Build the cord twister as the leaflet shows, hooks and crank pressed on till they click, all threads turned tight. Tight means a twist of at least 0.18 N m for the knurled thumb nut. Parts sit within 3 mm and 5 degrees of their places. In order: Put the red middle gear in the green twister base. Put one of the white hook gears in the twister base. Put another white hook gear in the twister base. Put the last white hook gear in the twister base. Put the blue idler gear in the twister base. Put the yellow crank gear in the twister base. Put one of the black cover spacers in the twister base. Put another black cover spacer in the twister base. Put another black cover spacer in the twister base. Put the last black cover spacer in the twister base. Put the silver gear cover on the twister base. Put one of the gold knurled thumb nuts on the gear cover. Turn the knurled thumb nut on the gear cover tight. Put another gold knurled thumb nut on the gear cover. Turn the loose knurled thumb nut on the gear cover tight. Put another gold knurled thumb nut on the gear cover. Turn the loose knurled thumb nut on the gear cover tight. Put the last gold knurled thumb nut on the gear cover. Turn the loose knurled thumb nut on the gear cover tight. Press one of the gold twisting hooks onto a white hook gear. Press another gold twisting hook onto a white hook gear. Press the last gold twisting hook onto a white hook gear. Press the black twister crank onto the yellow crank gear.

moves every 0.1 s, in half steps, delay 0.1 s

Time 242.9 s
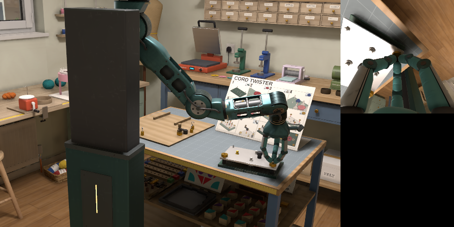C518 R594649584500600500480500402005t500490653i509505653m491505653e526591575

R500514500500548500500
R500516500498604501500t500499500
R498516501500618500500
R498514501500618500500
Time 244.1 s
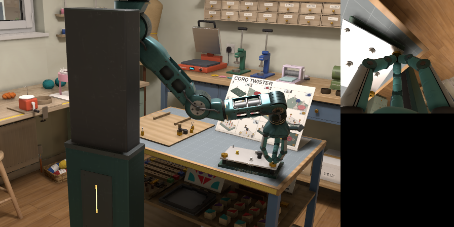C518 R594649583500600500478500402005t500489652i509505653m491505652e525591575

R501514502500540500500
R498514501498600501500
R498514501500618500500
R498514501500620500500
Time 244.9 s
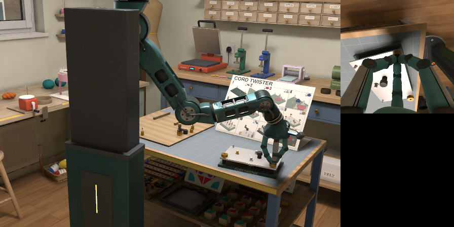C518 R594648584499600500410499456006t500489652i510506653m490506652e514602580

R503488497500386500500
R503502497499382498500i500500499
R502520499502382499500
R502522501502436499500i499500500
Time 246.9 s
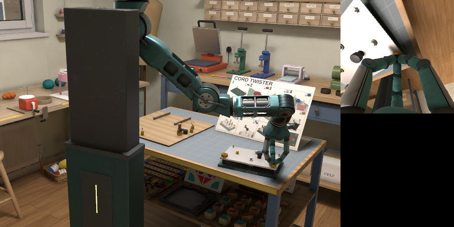C518 R594649584501600501496501400004t500489652i509505652m491505652e528588574

R500512500499524502500i501501501
R500514500499570502500m499500501
R500514500498606501500i502501501
R498514501498620501500
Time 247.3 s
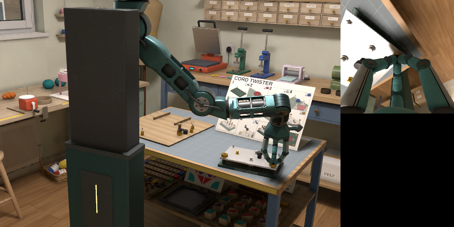C518 R594649584500600500453500412004t500490652i509505652m491505652e522595576

R498514501498620501500
R498512501500618500500
R498504501499580498500i502501501
R498492501499490498500t500498501
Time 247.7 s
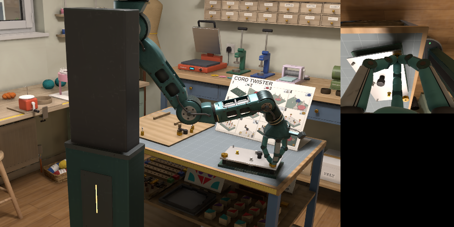C518 R594649584499600501405500469004t500490652i509505652m491505652e513602581

R500484500498416501500i502501501
R503486497499388498500i501500500
R504500499501382498500i499500500
R502518499502382499500t500501500
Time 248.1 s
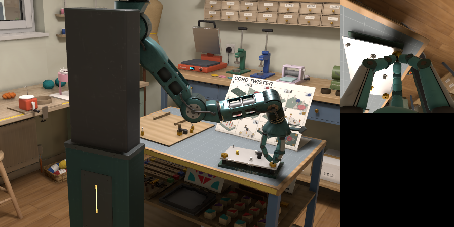C518 R594647584499600500451499413006t500489653i510506653m491505653e521596576

R502522501502420499500
R501516502500510500500
R498516501498586501500t500499500
R498516501498616501500m501500500
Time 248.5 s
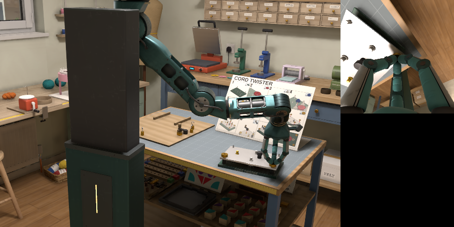C518 R595649584500600500455500411005t500490652i509505653m490506653e522595576

R498514501500620500500
R498512501500618500500i501500500
R501506502499586498500
R501494502499500498500
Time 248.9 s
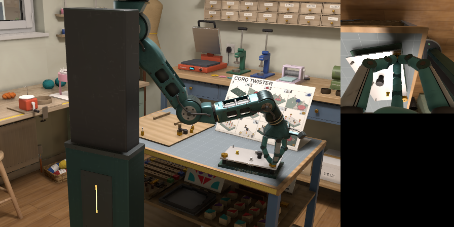C518 R594649584499600500405499469004t500490652i509505652m491505652e513602581

R500484500500422500500
R501486498499388498500
R502498499499382498500
R502514499502382499500
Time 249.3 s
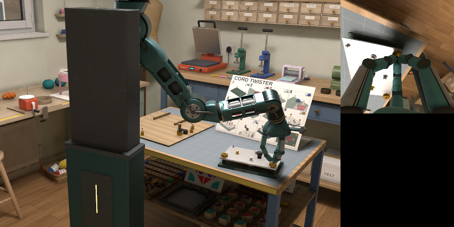C518 R594647584499600499450499414005t500489652i509505652m491505653e520596576

R502522501502412499500
R502518501502502499500
R500514500500582500500
R498514501498614501500
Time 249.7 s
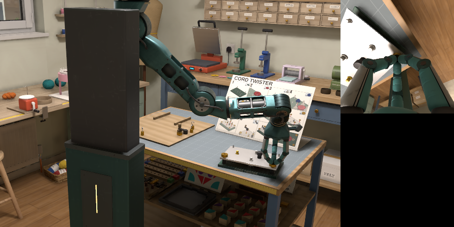C518 R594649584500600500457500410005t500489652i509505652m491505652e522594575

R498514501498620501500
R498512501500618500500
R500506500499594498500
R501494502499510498500
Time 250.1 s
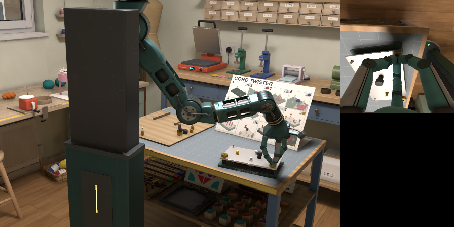C518 R594649584499600501405500469004t500490652i509505652m491505652e513602580

R500484500498426501500
R501486498500390500500
R502496499501384498500
R502514499501382498500
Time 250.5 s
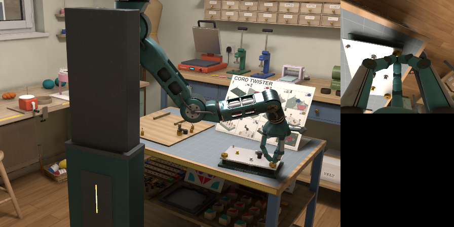C518 R594647584499600500447499415005t500489652i510505652m491505653e520596576

R502524499502404499500
R502518501500492500500
R500514500498576501500
R500514500498612501500
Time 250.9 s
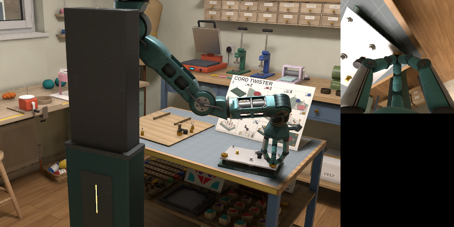C518 R594649584500600500468500405005t500490652i509505652m491505652e525591575

R500514500500620500500
R500512500499620498500
R500508500499600498500
R501496502499518498500
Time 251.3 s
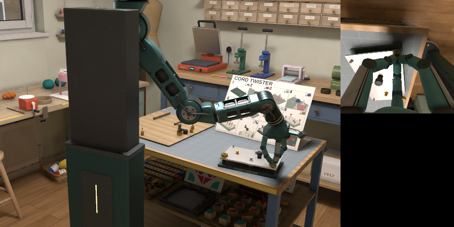C518 R594649584499600501405500468004t500490652i509505652m491505652e513602580

R500484500498432501500
R503484497500392500500
R503496497501384498500
R502512499501382498500
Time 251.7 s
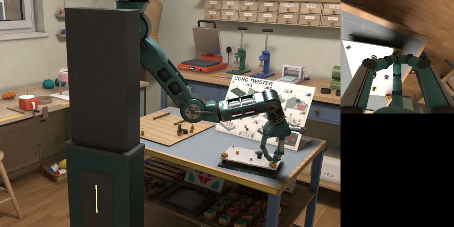C518 R594647583499600500445499416005t500489652i509505652m491505653e520597576

R501522502502398499500
R501518502500482500500
R500514500498570501500
R500514500498610501500
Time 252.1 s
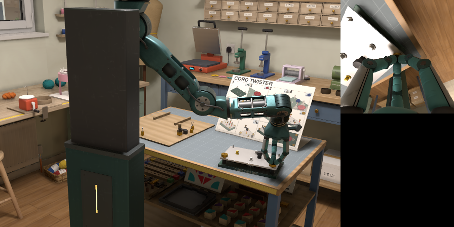C518 R594649584500600500461500408005t500490652i509505652m491505652e523594576

R500514500500620500500
R500512500499620498500
R500508500499606498500
R500498500499528498500
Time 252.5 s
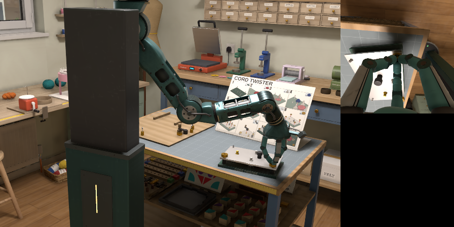C518 R594649584499600501405500468004t500490652i509505652m491505652e513602580

R500486500500438500500
R502484499500394500500
R501492498499384498500
R501510498499382498500
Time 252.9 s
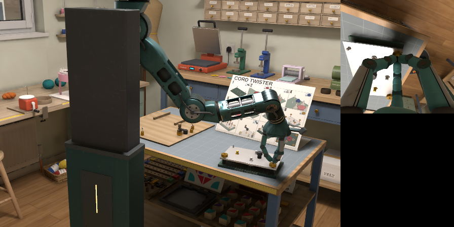C518 R594647584499600500444499417005t500489652i510505652m491505653e519597577

R502522501502392499500
R502520501502472499500
R500514500500564500500
R498514501498610501500
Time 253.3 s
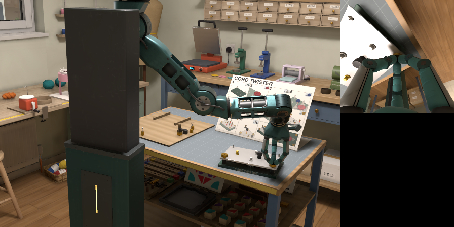C518 R594649584500600500463500407005t500489652i509505652m491505652e523594575

R498514501500620500500
R500512500500620500500
R500510500500610500500
R500498500499536498500
